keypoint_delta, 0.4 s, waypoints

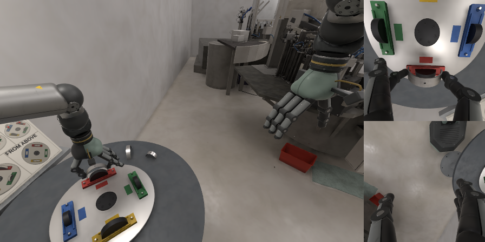R 308 242 349, 0 100 -1, -98 0 -18, 126, tips 0 -75 145, 23 74 147, 0 74 147, -23 74 147. L -320 483 405, 0 100 1, -85 1 -52, 69, tips 0 45 145, 23 -85 142, 0 -41 147, -23 -78 145. Base. Camera 584, 0 55 84, 100 0 0

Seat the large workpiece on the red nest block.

R502500498498501504498500504 L476532526513499503485499495t500489499i500497498m500516498r500500500 B500500500
